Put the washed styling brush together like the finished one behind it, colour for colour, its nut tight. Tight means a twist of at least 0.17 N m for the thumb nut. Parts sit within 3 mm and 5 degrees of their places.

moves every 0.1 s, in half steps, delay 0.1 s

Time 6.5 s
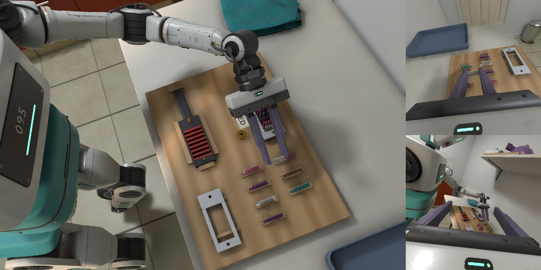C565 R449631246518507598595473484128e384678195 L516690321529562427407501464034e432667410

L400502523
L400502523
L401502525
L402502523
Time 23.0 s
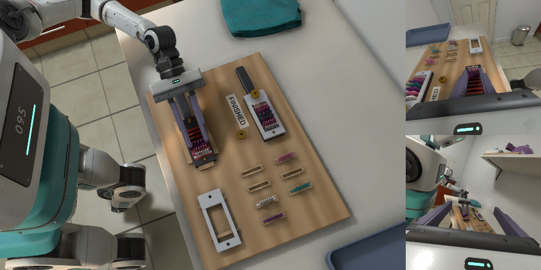C565 R449631246518507598595473484128e384678195 L475699335530555422407500464034e396671434

L500510500
L502506500
hold
hold
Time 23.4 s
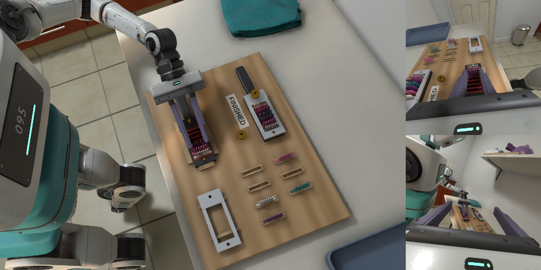C565 R449631246518507598595473484128e384678195 L475700335530555422407500464034e395671434

L500502502500500500514
hold
hold
hold
hold
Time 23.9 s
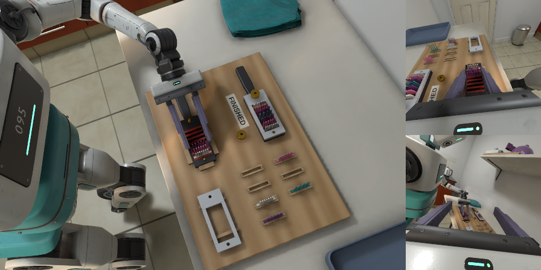C565 R449631246518507598595473484128e384678195 L475701335530554422407500464048e395671434

L500498498
hold
hold
hold
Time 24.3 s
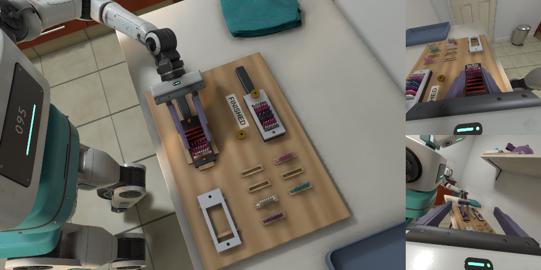C565 R449631246518507598595473484128e384678195 L475701335530555422407500464048e395671434

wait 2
L498478502
L503456504
L520442497
L542440485
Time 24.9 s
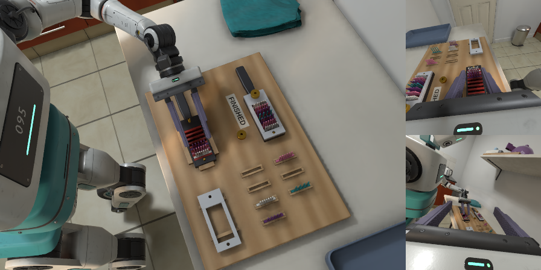C565 R449631246518507598595473484128e384678195 L475694336530555422407500464048e398669434

L568462469
L589490458
L596504453
L596504453
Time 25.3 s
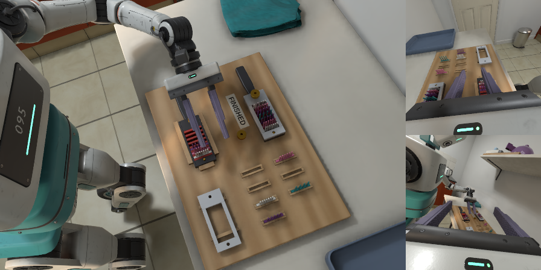C565 R449631246518507598595473484128e384678195 L491688328529554421406500465048e416672423

L598504455
L598504455
L598504455
L598506455
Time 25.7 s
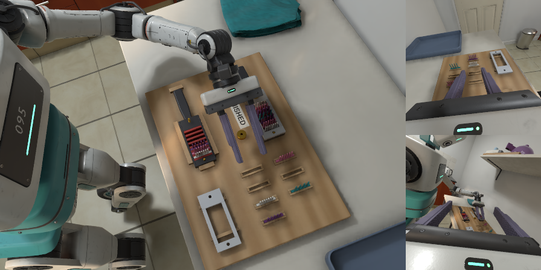C565 R449631246518507598595473484128e384678195 L512689318529554421406499465048e433669406

L596514455
L589520460
L568522469
L544520481
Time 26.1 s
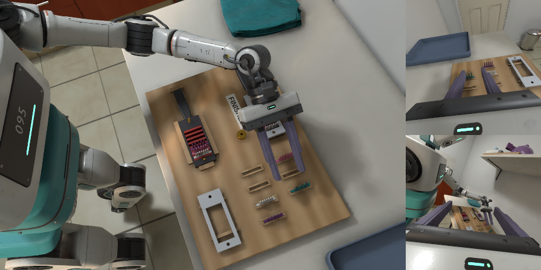C565 R449631246518507598595473484128e384678195 L532692308528554421406499466048e444662388

L523512494
L508506501
hold
hold
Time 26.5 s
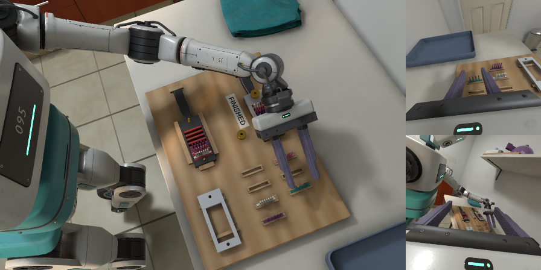C565 R449631246518507598595473484128e384678195 L536694307530554421406500465048e446661385

hold
L500520502
L502536502
L502540500
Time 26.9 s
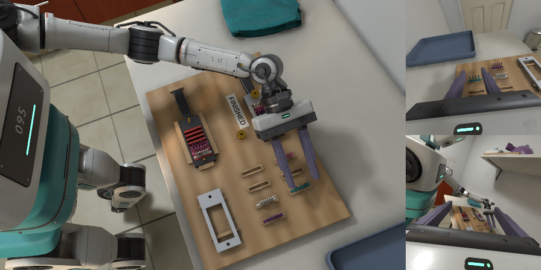C565 R449631246518507598595473484128e384678195 L536697307530555422407500464048e445662385

L500532500
L500518502
hold
hold
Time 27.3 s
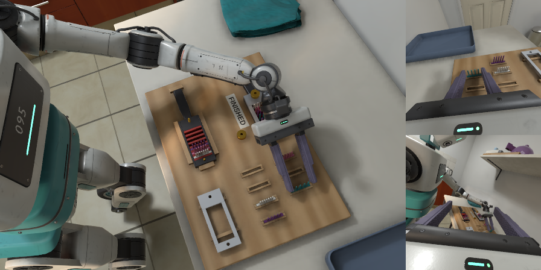C565 R449631246518507598595473484128e384678195 L536702307530554422407500464048e445664383

L500500500500498500482
hold
L500500500500500500500
L500500500
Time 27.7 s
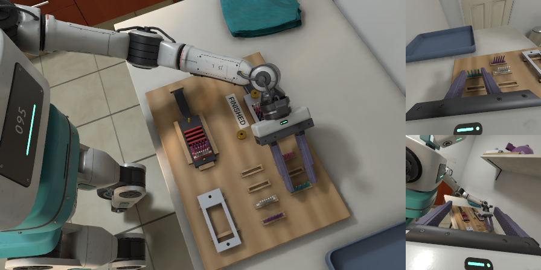C565 R449631246518507598595473484128e384678195 L536702307530554422407500464035e445664384

hold
hold
hold
hold
L500480500
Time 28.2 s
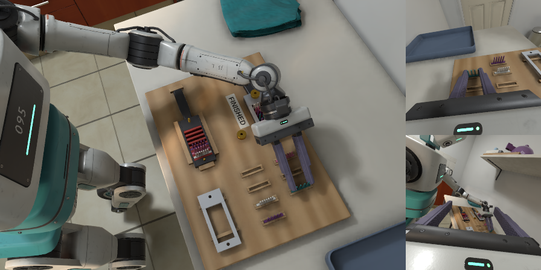C565 R449631246518507598595473484128e384678195 L536702307530554421407500464034e445664384

L498458502
L485436510
L467430519
L441454537
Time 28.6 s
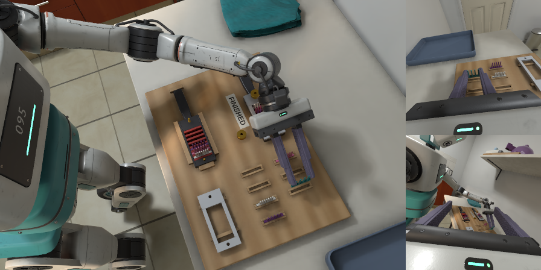C565 R449631246518507598595473484128e384678195 L533690309531555422407500463034e444662391

L419486551e446538581
L408500557
L408502557
L408502557
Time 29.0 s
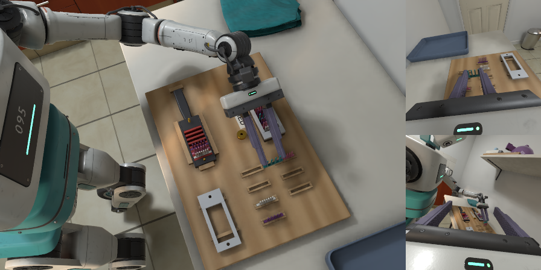C565 R449631246518507598595473484128e384678195 L514688321531554422407501463034e430670410

L408502559
L408500559
L410500556
L409502554
